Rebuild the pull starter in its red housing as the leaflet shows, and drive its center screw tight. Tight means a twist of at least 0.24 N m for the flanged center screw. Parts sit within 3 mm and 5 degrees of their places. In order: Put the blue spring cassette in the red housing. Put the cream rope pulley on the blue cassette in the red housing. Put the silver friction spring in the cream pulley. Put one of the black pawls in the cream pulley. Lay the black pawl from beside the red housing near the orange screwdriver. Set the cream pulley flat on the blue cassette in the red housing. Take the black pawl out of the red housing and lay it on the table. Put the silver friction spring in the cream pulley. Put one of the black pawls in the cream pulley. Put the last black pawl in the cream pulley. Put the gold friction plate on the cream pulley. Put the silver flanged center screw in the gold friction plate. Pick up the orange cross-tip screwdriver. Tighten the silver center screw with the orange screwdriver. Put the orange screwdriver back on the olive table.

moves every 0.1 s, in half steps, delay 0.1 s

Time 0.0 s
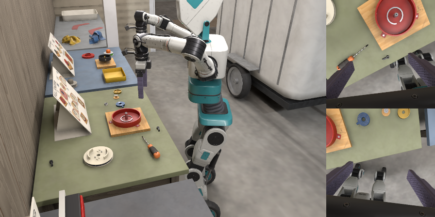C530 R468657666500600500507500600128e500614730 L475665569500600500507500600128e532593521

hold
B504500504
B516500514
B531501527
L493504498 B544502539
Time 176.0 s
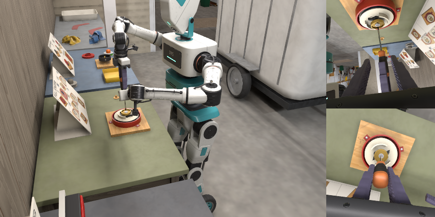C530 R447669592500600500554500416029e439602666 L457666562473547584405500470048e550635503

R499500498498388501500e493518498
R499500498500386500500
R499498498500386500500
R499500498501386502500
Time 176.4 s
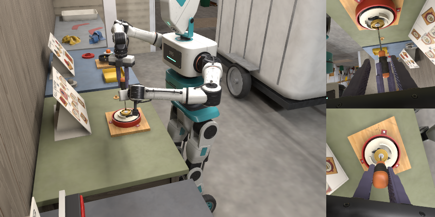C530 R447669591500600500599500487029e437607666 L457666562473547584405500470048e550635503

R499500498501386502500
R501500498500386500500e496514495
R501500498500386500500
R502500499500386500500
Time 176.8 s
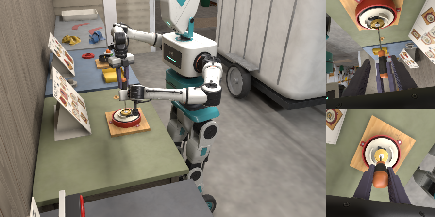C530 R447669591500600499573500568029e436611665 L457666562473547584405500470048e550635503

R502500499502388499500
R502500499502388499500
R502500499500386500500
R502500501500386500500
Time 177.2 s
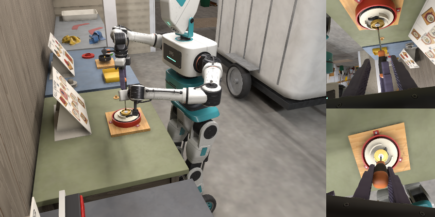C530 R447669591500600500496500600029e435615664 L457666562473547584405500470048e550635503

R502500501501386502500e499506498
R502500501500386500500
R502500501500394500500
R500500500500434500500
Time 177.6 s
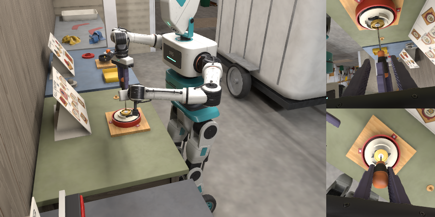C530 R448669591500600500421500561029e434617663 L457666562473547584405500470048e550636503

hold
hold
hold
R500508500500498500500
R500514500500506500500
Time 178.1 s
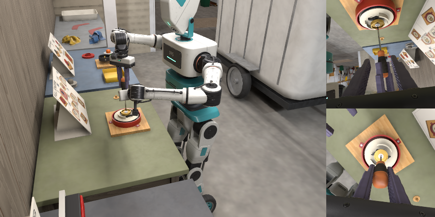C530 R448669591500600500411500545029e434619663 L457666562473547584405500470048e550636503

R500512500500548500500
R500504500500592500500
R498504501500610500500
R498504499500614500500
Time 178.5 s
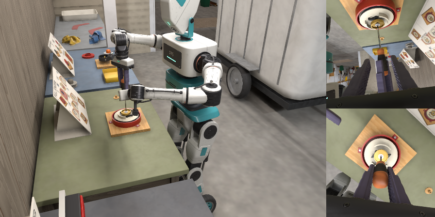C530 R448670591500600500432500573029e434619663 L457666562473547584405500470048e550636503

R498504501500616500500e502486506
R498504501500616500500
R498504501500616500500
R498504501500616500500
